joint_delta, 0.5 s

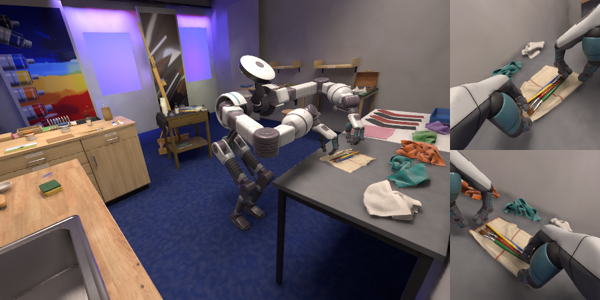R joints 120 25 -86 126 47 -99 106, 626 94 854, 4 12 -99, 99 -12 3, 23, tips 21 36 153, 30 80 155, 6 80 155. L joints 146 72 -113 119 89 -46 17, 682 275 868, -5 -9 -99, -85 53 0, 16, tips 22 -40 153, 30 -76 154, 6 -77 154. Torso joints 280. Base. Camera 1107 -1068 1407, -72 57 -41, 65 76 -8

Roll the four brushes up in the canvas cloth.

R507496479514479494496501t499500500i500500500m500500500 L484491488575332535734505t500503501i500497501m500499501 B500500500
